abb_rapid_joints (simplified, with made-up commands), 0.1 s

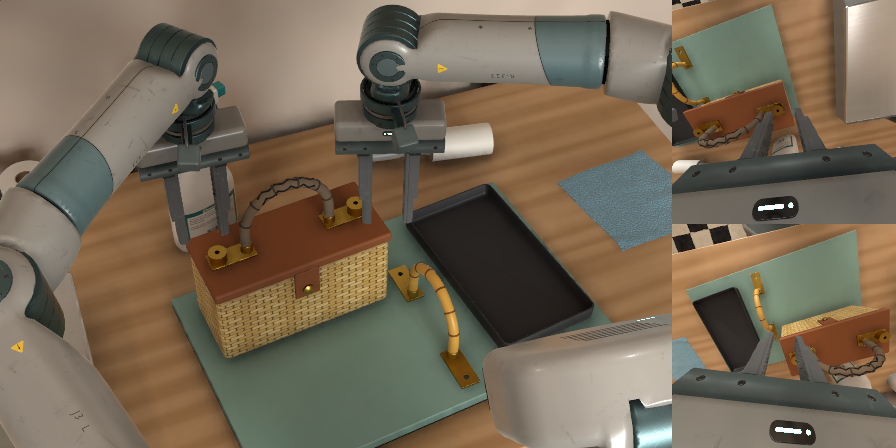R joints 104 24 -100 86 -78 87 81, 684 -114 1044, -1 0 -100, 36 93 0, 40. L joints 94 20 -83 72 -89 98 -132, 739 114 1051, 0 0 -100, 7 100 0, 40. Torso joints 716. Base. Camera -176 278 2018, 64 -24 -73, -37 -93 -2
T_ROB_R: MoveAbsJ [104.0,24.1,-100.0,85.6,-77.6,86.6,81.0], v10, fine, tool0;
T_ROB_R: g_MoveTo 39.7;
T_ROB_L: MoveAbsJ [94.4,20.5,-83.3,71.8,-89.5,98.4,-132.5], v10, fine, tool0;
T_ROB_L: g_MoveTo 40.2;
Set_torso [715.9];
Set_base [0.0,0.0,0.0];

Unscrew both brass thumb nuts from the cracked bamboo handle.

T_ROB_R: MoveAbsJ [104.9,21.4,-102.3,78.7,-76.3,85.9,109.8], v300, fine, tool0;
Set_base [0.3,0.1,0.0];
